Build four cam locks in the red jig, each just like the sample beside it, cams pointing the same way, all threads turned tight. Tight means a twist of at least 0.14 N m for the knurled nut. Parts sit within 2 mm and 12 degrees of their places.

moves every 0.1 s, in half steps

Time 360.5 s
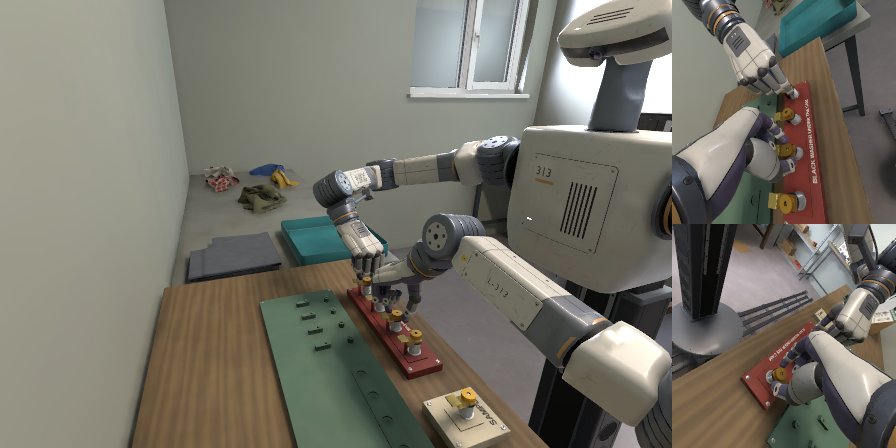C520 R519598428500600500566500425013t515527624i516566625m506543572r490540564l478539557e537556515 L531598394499600500566500425012t515473624i516434625m506457572r490460564l478461559e582565303

Ri499500500r500500502 L499500502500504500500i500505500
L499500502500508500500t500497501i500505500
Rl500500501 L500500500500512500500i500505500
L498500499500520500500t500499500i500501500
L498500499500526500500t500493498i501507498m500500499r500500499l500499499
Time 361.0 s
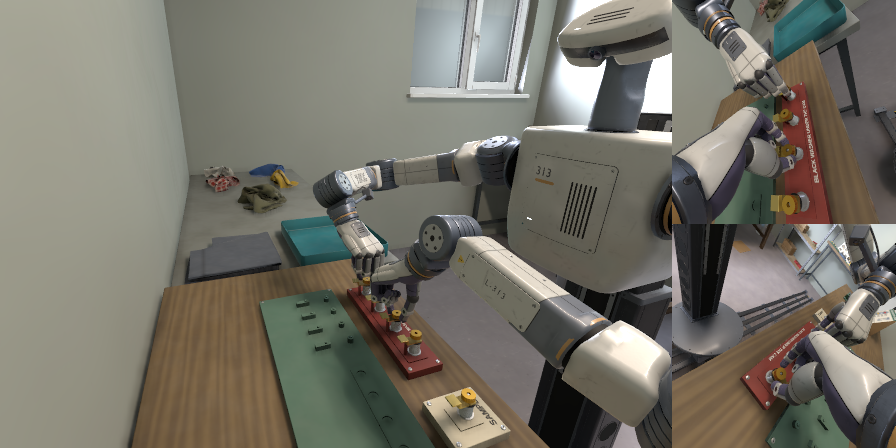C520 R519598428500600500566500425013t515527624i515567625m507543574r490540566l479539559e537556515 L531598395499600500560500420007t515470625i515439626m506456574r490460566l479461560e581564303

L500500500500530500500t501486495i503515494m500500497r500500497l500500498
L500500500500530500500t501481493i503520492l501500497
L500500500501530498500m500500497r500500497l501500497
L500500500501530498500t500481494m500500497r500500497
L502498501500530500500m500500497r500500497l501500497
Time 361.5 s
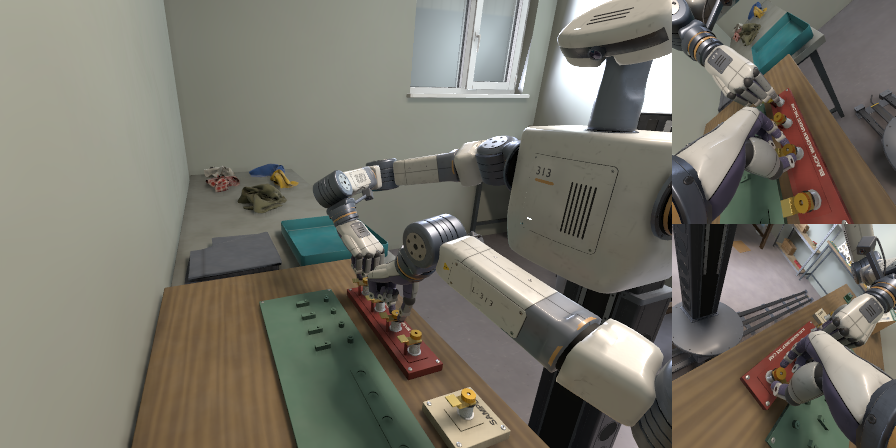C520 R519598428500600500566500425013t515527624i515567625m507543574r490540566l479539559e537556515 L530598395500600500537500407005t517468624i516440625m507456570r490460562l479461556e580563303

L502498501500530500500i504520493m500500497r500500497
L502500501500528500500
L502500501500526500500t497482493i504520492m500500497r500499497l500499498
L502500501500522500500
L504500501500520500500m500500497
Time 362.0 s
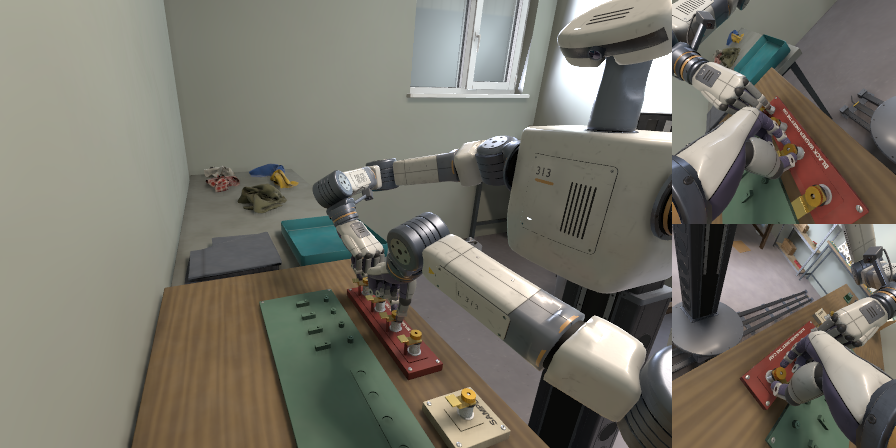C520 R519598428500600500566500425013t515527624i515567625m507543574r490540566l479539559e537556515 L530598395499600500515500401005t518468624i518440626m507456566r490459558l479460553e579563305

Lm500500497r499499499l500499499
hold
hold
L502500501t498487496i501514495m500499500
L502500501499492498500t499496499i500504499m500500501
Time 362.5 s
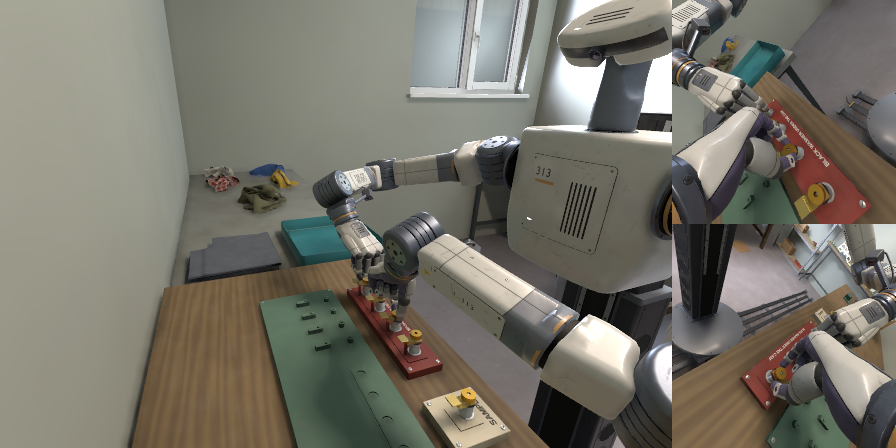C520 R519598428500600500566500425013t515527624i515567625m507543574r490540566l479539559e537556515 L530598395499600500511500401006t518468624i517440626m507455563r490459557l479459552e578563306

L502500499499466498500t500501500i500499500
L502500499498436499500t500503500i501497500
L502500499499420502500t500504500i500496500
L502500501501416502500i500497500
L500500500502416501500t500501500i500497500m500500501r500501502l500501501
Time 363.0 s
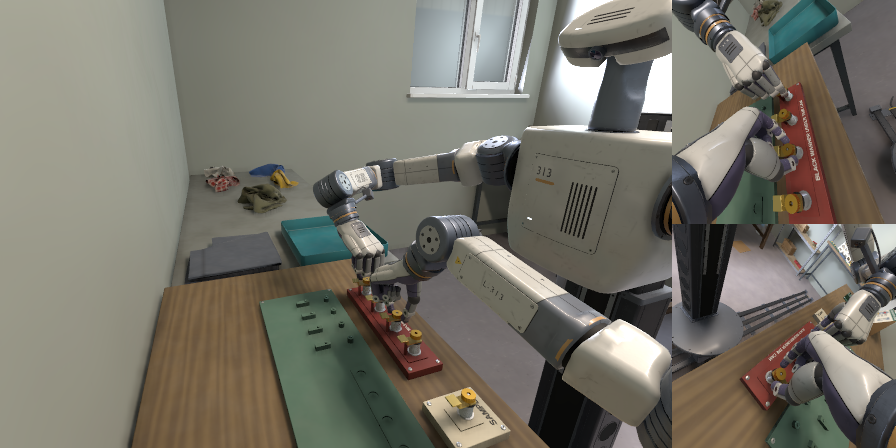C520 R519598428500600500566500425013t515527624i515567625m507543574r490540566l479539559e537556515 L531598394500600499563500422012t518473624i517435626m507456564r490459557l479459552e581563303

L500500500500422500500t498500500i499498500m500501505r500500504l500501504
L499498502500448500500t498500500m500500506r500501503l500501503
Li498499499m500500506r500499505
L498500499t499501500m500500505l500500502
L500500500500500500500i499500500m500500502r500499504
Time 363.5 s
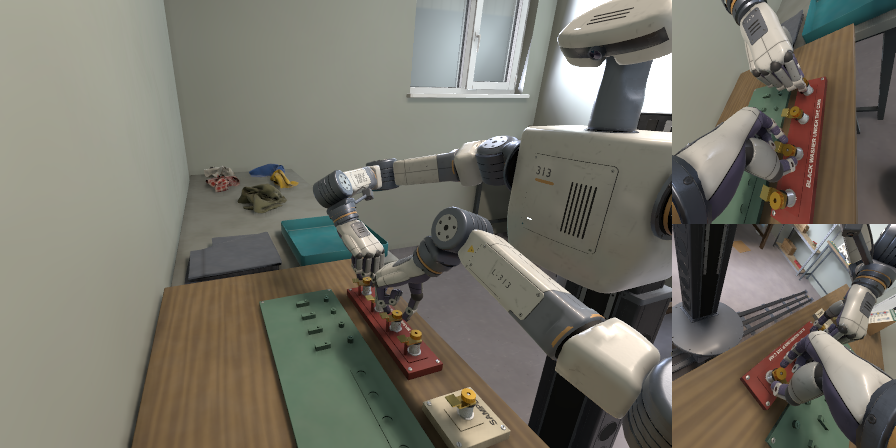C520 R519598428500600500566500425013t515527624i515567625m507543574r490540566l479539559e537556515 L531598394500600500583500445013t516473624i515433625m507457572r490459563l478460556e580566305

L500500500m499500502r500500502
Lt499500500m499500502l501500502
Lt499496500i500505500r500501502l501501503
L500500500500502500500i500506500m500500501
L501500498500504500500t500496500i500506500
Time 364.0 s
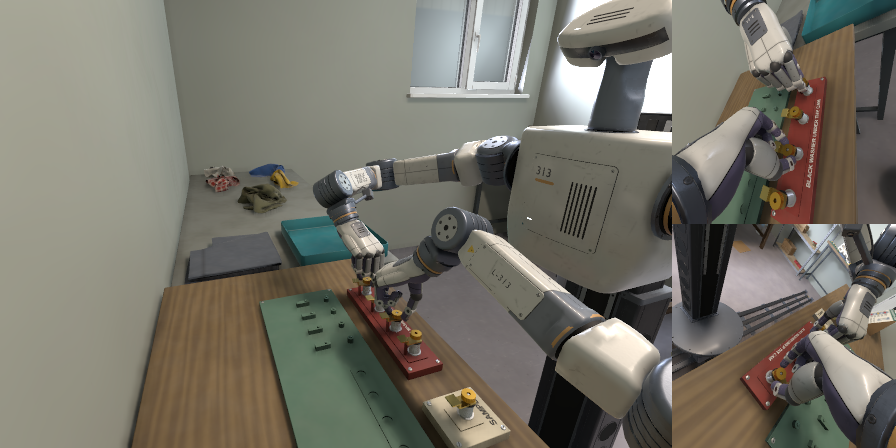C520 R519598428500600500566500425013t515527624i515567625m507543574r490540566l479539559e537556515 L531598395500600500583500444008t515470624i515437626m506457574r490460566l479461559e580566305

L501500498500508500500t500496500i501506500
L500500500500514500500t500497499i501505498r500500499
L498500499500522500500t501491497i502511496m500500498r500500497l500499498
L500500500500528500500t501490497i502512496m500500497l501500497
L500500500500530500500t500492498i501509497m500500497r500500497l501499497
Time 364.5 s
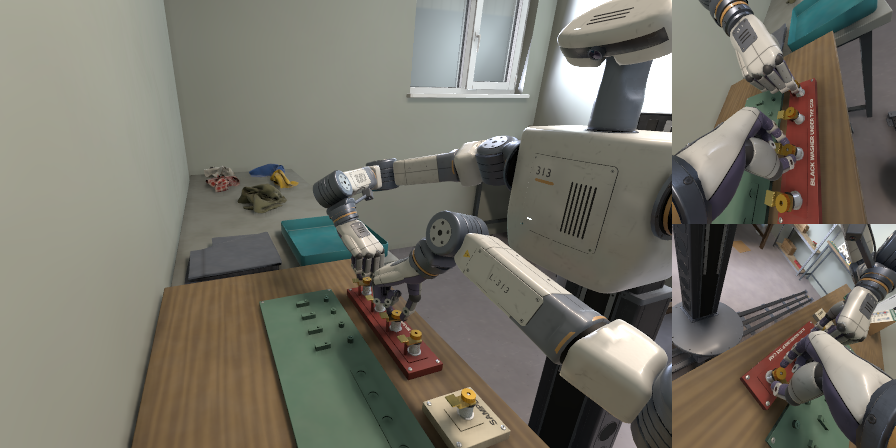C520 R519598428500600500566500425013t515527624i515567625m507543574r490540566l479539559e537556515 L531598394500600499572500431006t516469624i516439625m506457572r490460564l479461557e581565303

L500500500500530500500m500500497r500500497l501499497
L500500500500530500500m500500497r500500497
L500500500500530500500m500500497r500500497l500500498
L500500500500530500500m500500497r500500497l500500498
L500500500500530500500e497488497
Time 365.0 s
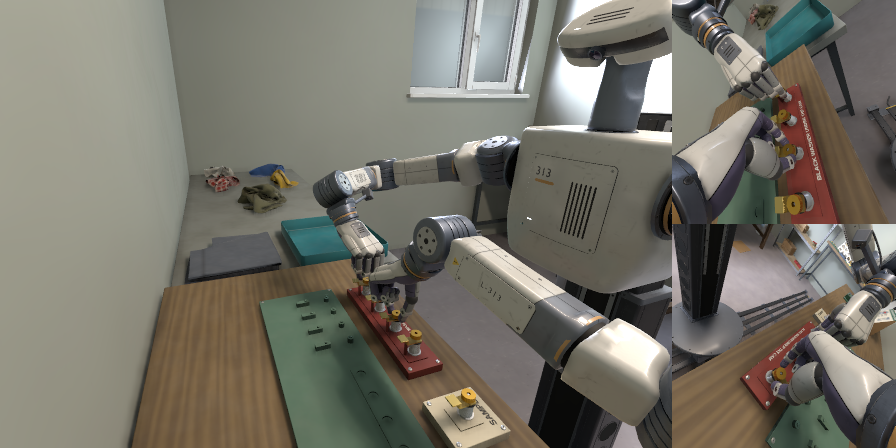C520 R519598428500600500566500425013t515527624i515567625m507543574r490540566l479539559e537556515 L530598395499600499552500415006t516469624i515439625m506456568r490460559l479460554e581563302

L502500501500528500500m500500497r500499497l500499498
L500500500500524500500
L500500500501522498500m500500497l500499498
L500498500501516498500
L500498500500508500500t498493498m500499498r500499499l500499499
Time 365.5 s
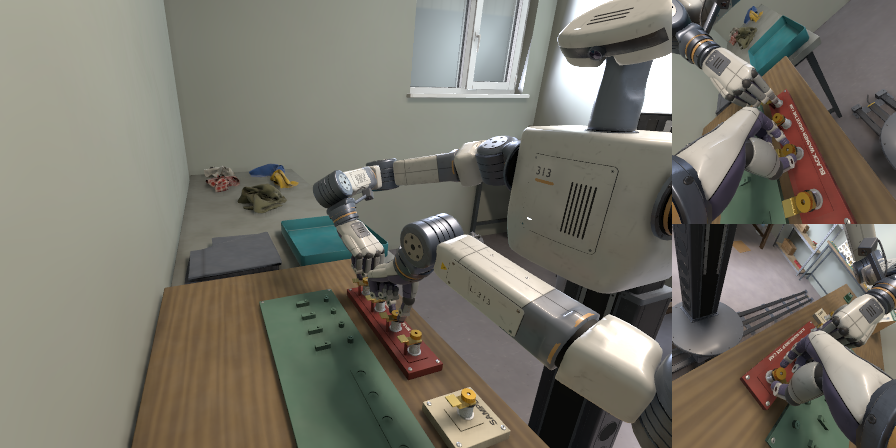C520 R519598428500600500566500425013t515527624i515567625m507543574r490540566l479539559e537556515 L531598395500600500536500407006t517469624i516439625m506456564r490459557l478459551e580561303

hold
Lt498491497i502510497r499499499
Lt498489496i502512496r499499499
Lt498491497i501510497r500499500
L500500500500498500500t499497499i500503499r501500500
L500500500500496500500t500502500i500499500
L500500500500488500500t500504500i500497500
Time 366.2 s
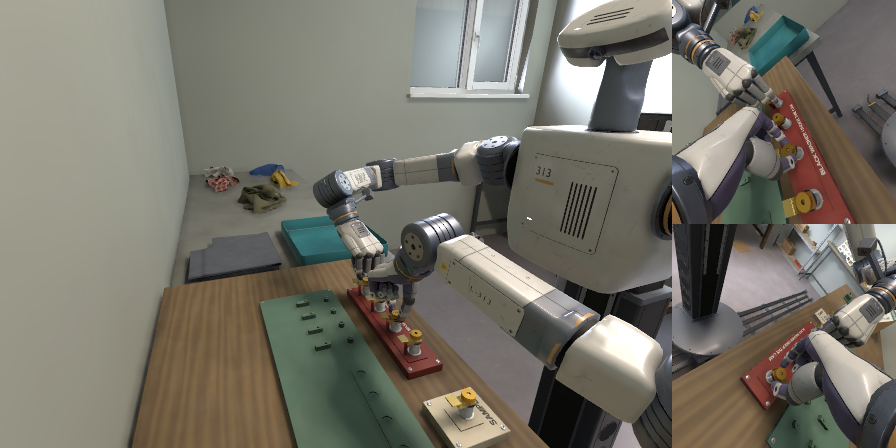C520 R519598428500600500566500425013t515527624i515567625m507543574r490540566l479539559e537556515 L530598395499600499537500407007t517469624i515439625m506455563r491458556l478458551e580562303

L500500500500482500500i500497500
L500500500500486500500
L500500500500494500500t499501500i499497500m500502503r499500503l500502503
Lm500503505r499501504l500501503
Lt499501501i500498500m500501507r500503505l501502506
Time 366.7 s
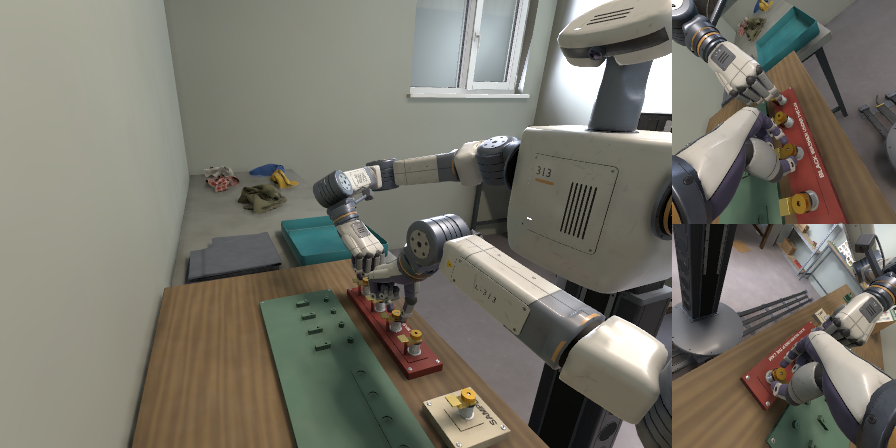C520 R519598428500600500566500425013t515527624i515567625m507543574r490540566l479539559e537556515 L530598395500600499545500411012t516472624i515434625m506457566r490458559l478459553e580562303

Lr500501505l500501503
Lt499497500i500504500m500499506r500501506l501501505
L502500501t499495500m500499505
L502500501500504500500t499495500i500505500
L501500498500508500500t500496500i501505500
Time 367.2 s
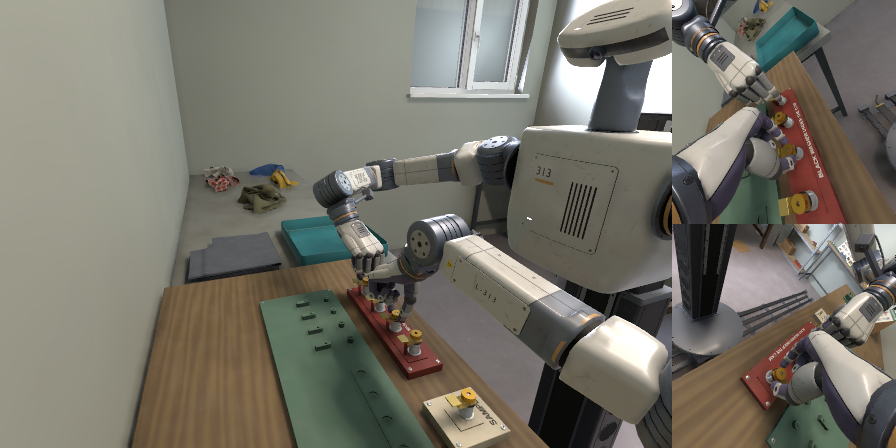C520 R519598428500600500566500425013t515527624i515567625m507543574r490540566l479539559e537556515 L531598395500600499544500410008t515469624i515437625m506457574r490460566l479461559e581562302

L500500500500516500500t500496500i500505500
L500500500500524500500t501496499i501504499
L500500500500528500500t501489497i502511496m500500497r500499498l500500498
L500500500500530500500t501482493i503518492r500500497
L500500500500530500500t501481493i503519493m500500497r500500497l501500497
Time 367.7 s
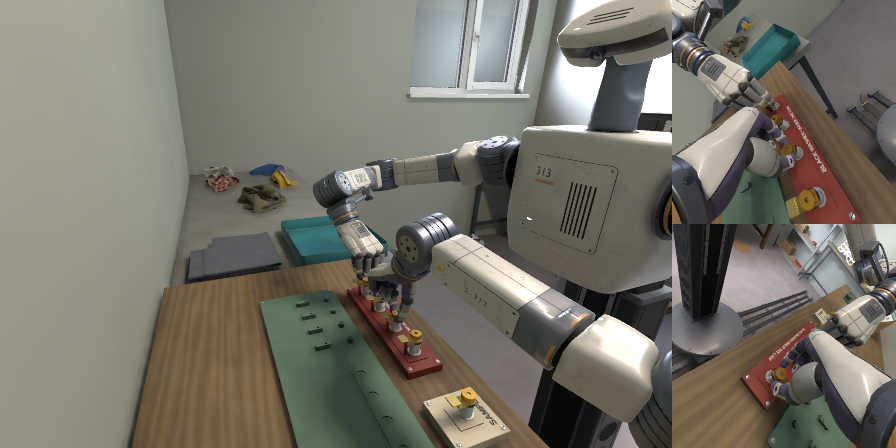C520 R519598428500600500566500425013t515527624i515567625m507543574r490540566l479539559e537556515 L531598395499600499525500403005t516467624i515439625m507456572r490460564l479461558e579562304

L500500500500530500500t501480493i504519493m500500497r500500497
L502500501501530498500m500500497r500500497l501499498
L502500501501530498500t499481494m500500497r500500497l500500498
L502500501500530500500i502520492m500500497r500500497l500500498
L504500501500528500500
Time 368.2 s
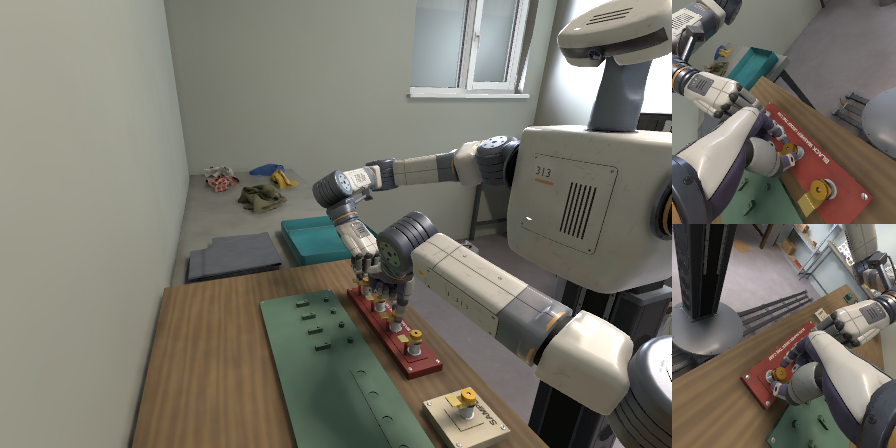C520 R519598428500600500566500425013t515527624i515567625m507543574r490540566l479539559e537556515 L530598394499600500500500400004t519467624i517439625m507456568r490460560l479460554e577562307

L504500501498524499500t497481493m500500497r500499497l500499498
L502500501498522499500
L502500501500518500500t496481493m500500497l500499498
hold
Lt495481493m500499498r499499499l500499499
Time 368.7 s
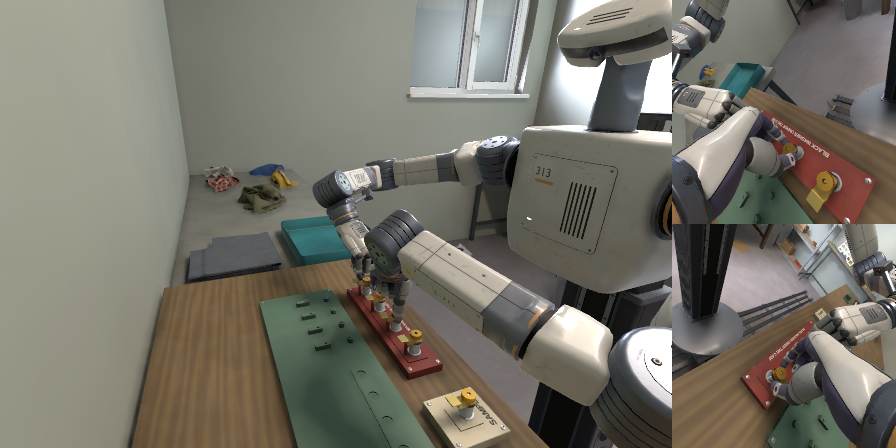C520 R519598428500600500566500425013t515527624i515567625m507543574r490540566l479539559e537556515 L530598395499600500484500401004t519467624i515439625m507456564r490459557l478459552e575562310

hold
hold
Lt497491497i502511497
L502500501498492499500t500499500i500500501m500501500r501500500
L502500501498464499500t500502500i500498500e512492478
Re498496499 L502500501500436500500t500504500i500496500
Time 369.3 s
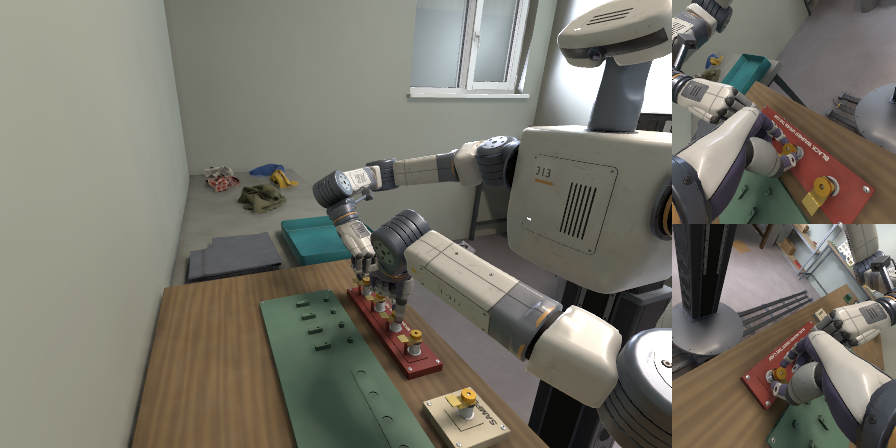C520 R519598428500600500566500425013t515527624i515567625m507543574r490540566l479539559e537556515 L531598395500600499500499400008t519469625i515437626m507456563r491459557l478458551e575561308

L502500499502422501500t500504500i500496499
L501500498502418501500
L500500500500416500500t498502500i500499500m500500502r499500503l500501501
L500500500500420500500t497501500m500501507r499501504l501503503
L499498502502448501500t497501500m500501509r500501507l501502506
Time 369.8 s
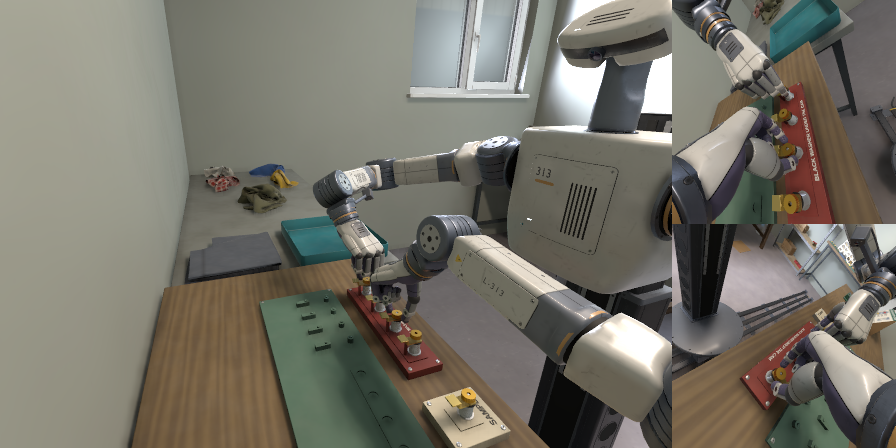C520 R519598428500600500566500425013t515527624i515567625m507543574r490540566l479539559e537555516 L531598394500600499563500422012t517472625i515433626m507457567r490459560l479460553e581561302

L500500500502478501500t498501500m499500508
Lr500500504l500500504
Lt499500500
Lt499500500m500500501r500500502l500500502
Rt500506500i501494500 Lt499494500i500506500m500500501
R500498500500502500500 Lr500500501
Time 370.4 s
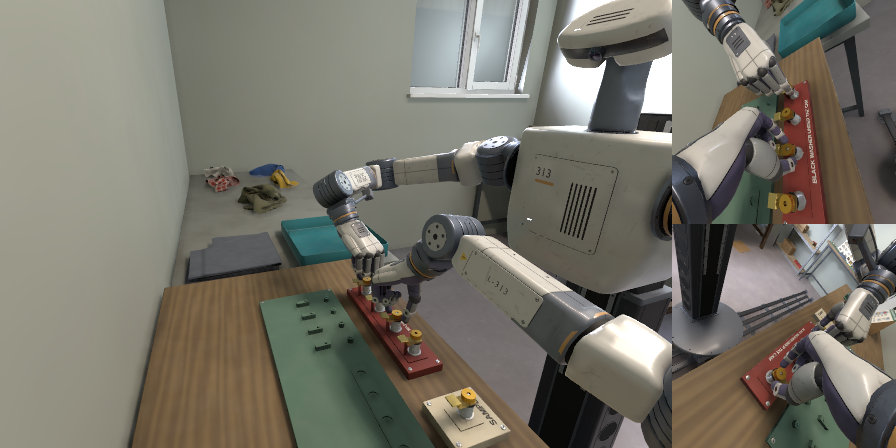C520 R519598428500600500566500425012t515528625i515566626m507543574r490540566l479539559e537555516 L531598394500600500566500425011t515472625i515434626m506457574r490460566l479461559e581561302

Ri501494500 L500498500i500506500
R498500499500500500500t500501499i500498499 Lt500499499i500503499
Rt501505498i501494498m500500499r500501499l500500499 Lt500494498i501507498m500500499r500500499l500500499
Rt501506498i501493498m500500497r500500497l501500497 Lm500500497r500500497l500500497
R500500500500492500500 L499500502500492500500t501493498
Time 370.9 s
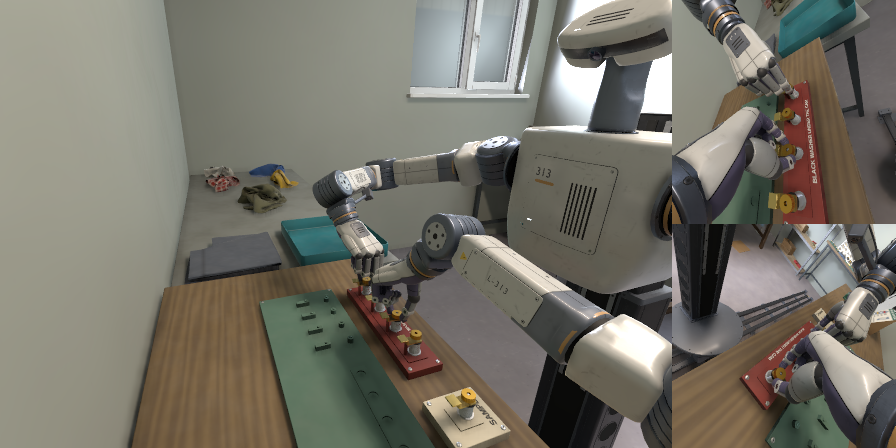C520 R519598428500600500566500425007t515531624i516562625m507544573r490540564l479539558e537555515 L531598394500600500566500425007t515469624i515438626m506457573r490460565l479461558e581561302

R500498500500480500500t500505499m500500497r500500497 L499500502500480500500m500500497r500500497
R500498500500472500500m500500497r500500497l500501498 L502500501500472500500m500500497r500500497l501499498
R500500500500468500500m500500497 L500500500500468500500m500500497l501499498
R500500500502474501500m500500497r500501498l500501498 L500498500500474500500
Lm500500497r500499498l500499498
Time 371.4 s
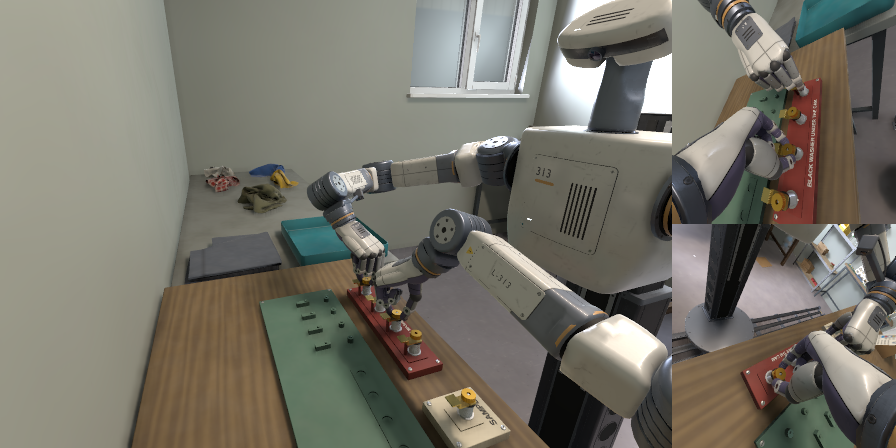C520 R519598428500600500580500440007t515531624i516562625m507544568r490540560l479540555e534557511 L531598395500600500581500441006t515469624i516438626m506456569r490460561l479460555e580563303

R500500500500496500500
Ri500495499m500500499r499501499
hold
hold
hold
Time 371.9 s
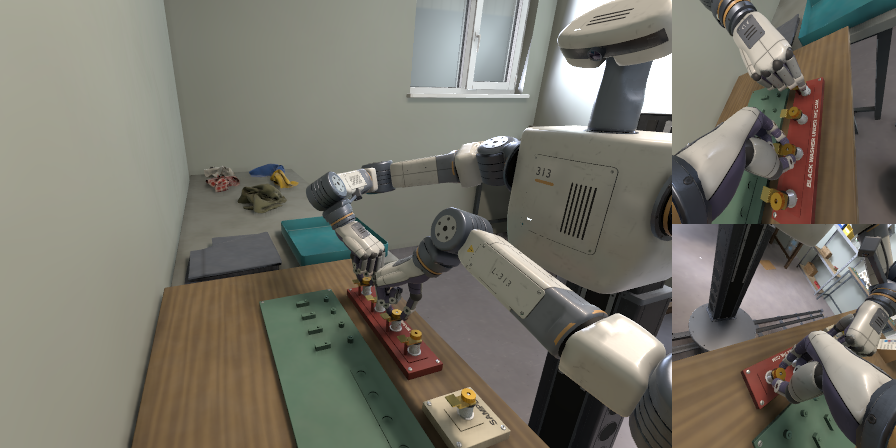C520 R519598428500600500581500442007t515531624i515562626m507544567r490541559l479540554e534557510 L531598395500600500581500442006t515469624i516438626m506456566r490459559l479459553e580563303

Rt500503499i500497499 Lt500497499i500503499
R500498500t500499500i500499500 Lt500501500i500501500
R500492500t500498500i500502500 L500492500t500502500i500498500
R501484498t500496500i500504500 L501484498t500504500i500496500
R505468491t500494500i500507500m500500502r500500502l500500501 L505468489t500505500i500493500m500500502r500500502l500501501
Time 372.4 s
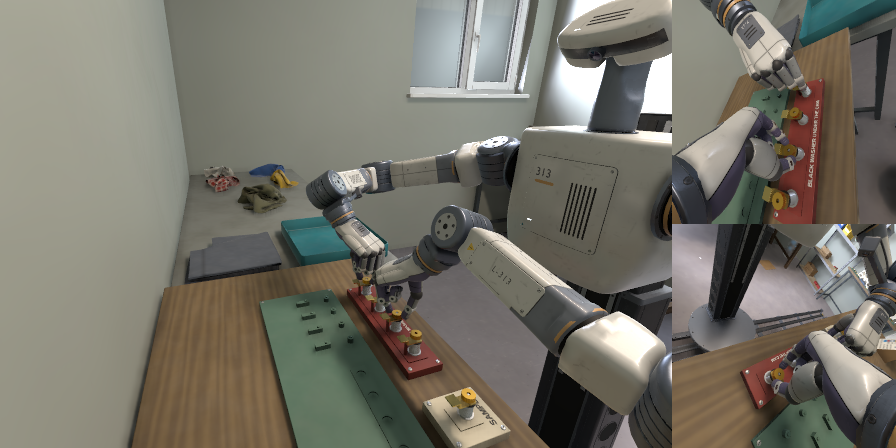C520 R519597428500600500581500442010t515529624i515564626m507544567r490541559l479540554e533556510 L531596395500600500581500442010t515471624i516436626m506456566r490459559l479459553e580562303

R511458476500498500500t500496500m500500505r500500503l500499503 L510460472498498499500t500503500i499495500m500501503r500500503l500501504
R519466445500494500500i500503499r500500503l500499504e472490459 L520468443500494500500m500502504r500500503l500501504
R526486420500490500500m499500505r500500503l501499504 L526488420500490500500m500501504r499500503l500501504
R525512424502492501500i500499500m499500502 L523514423500492500500m500500502
R518528449m500500502r500500502 L516528448m500500502r500500502
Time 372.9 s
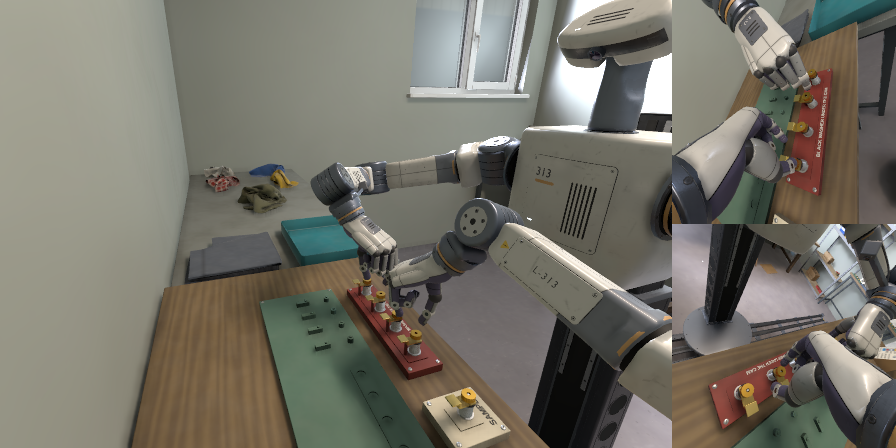C520 R524591414500600500584500446017t515525624i515569625m506544573r490541564l479539559e527556500 L535591381499600500584500446015t515474624i515431626m506458571r490459564l478461558e590559293

R508534479r500500502l500500501 L508532479m500499502r500500502l501500501
R501528496 L501526496
R499514502r500499501 L499516502r500501501
Lm500499502r500501501
hold
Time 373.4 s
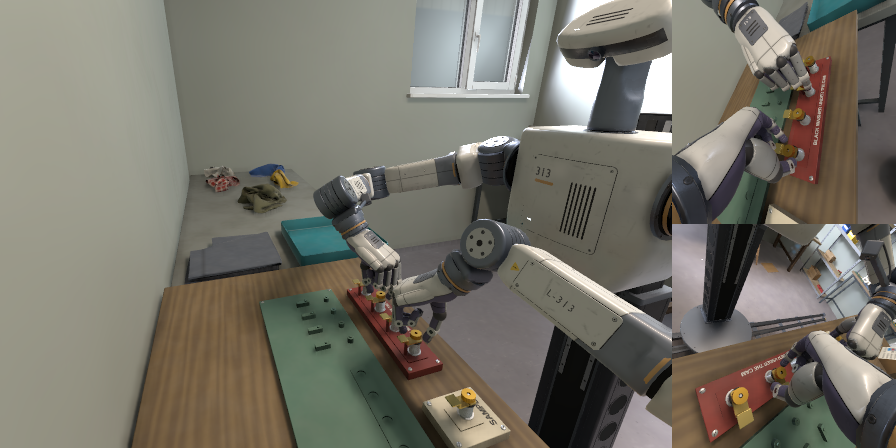C520 R525597412500600500584500446016t515525624i515568626m507544574r490540566l478539560e527559497 L536597378500600500584500446015t515474624i515431626m506457573r490460566l479461559e593562291

R500500500
hold
hold
R501502498t500505500i500494500 Lt500496500i500507499
R503502497500502500500 L502498501
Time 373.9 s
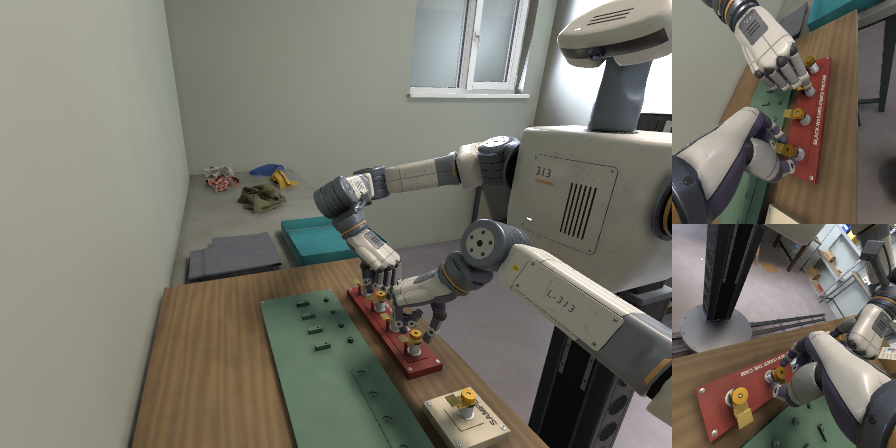C520 R525597412500600500584500446015t515526624i515567626m507544574r490540566l478539560e527559497 L536597378500600499584500446014t515474624i515432626m506457574r490460566l479461559e593562291

R503502497i500494499 L502498501500502500500t500496500i501506500
R501502498500508500500t500504500i500493499 L502498501500510500500t500496500i500504500
R500502500500540500500 L500500500500542500500i500504500
R500500500500576500500t500501499i500498499 L500502500500574500500t500497500i500501500e504466487
R499500502500596500500t501506498i501495498m500500498r500500498l501500498 L500500500500594500500t500498499i501504499m500500499
